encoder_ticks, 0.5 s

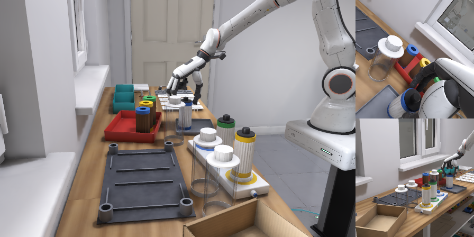R joints 50 17 109 36 41 -89, 513 -369 131, -1 1 -100, 99 -10 -1, 65, tips 21 23 176, 34 109 178, 9 110 178, -14 57 94, -30 55 85. Torso joints 468. Base. Camera 1004 760 484, -35 -87 -33, -93 37 3
2615,2240,3294,2462,2509,1034,65,21,23,176,34,109,178,9,110,178,-14,57,94,-30,55,85,468,0,0,2048

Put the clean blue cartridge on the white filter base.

2615,2248,3299,2480,2498,1019,65,22,23,176,34,109,178,9,110,178,-14,57,93,-29,56,85,468,0,0,2048
